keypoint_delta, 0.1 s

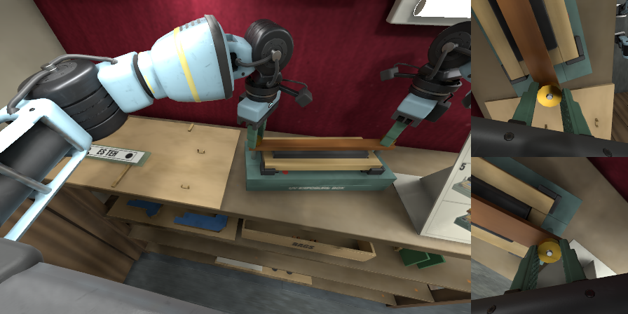R 397 298 343, 1 100 -1, 75 0 67, 29. L 52 300 342, -1 100 0, -55 0 -84, 31. Base. Camera 431, 0 73 68, 100 0 0

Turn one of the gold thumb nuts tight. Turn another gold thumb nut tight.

R499500500499500522502499482 L500499500495500517504500478 B500500500
